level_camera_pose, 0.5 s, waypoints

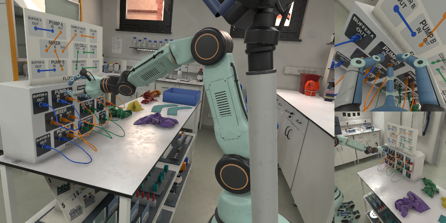R -377 171 887, -95 21 25, 18 -29 94, 32, tips 0 -23 146, 21 12 147, -21 12 147. Base. Camera 455, 2 25 97, 100 -8 0
R406543472405521525518471594032t500500500i500500500m500500500 B500500500

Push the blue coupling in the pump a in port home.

R399554471404522518515485598031i501500499
